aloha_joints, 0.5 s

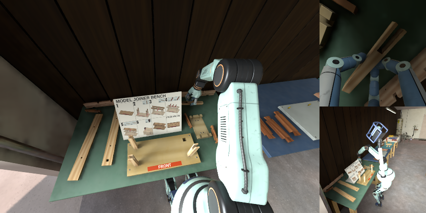R joints 16 45 78 11 51 -26, 554 -141 55, 0 11 -99, 100 5 0, 13, tips 0 -22 146, 4 10 141, -7 9 142. Torso joints 267. Base. Head -10 52. Camera 47 197 709, 61 -11 -79, -17 -99 0
[0.285, 0.791, 1.362, 0.191, 0.894, -0.460, 0.09, 0.000, -0.022, 0.146, 0.004, 0.010, 0.141, -0.007, 0.009, 0.142, 0.267, 0.000, 0.000, 0.000, -0.173, 0.906]

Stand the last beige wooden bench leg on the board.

[0.424, 0.738, 1.382, 0.521, 1.181, -0.761, 0.07, 0.001, 0.007, 0.129, -0.013, -0.008, 0.124, 0.003, -0.015, 0.129, 0.267, 0.000, 0.000, 0.000, -0.173, 0.906]
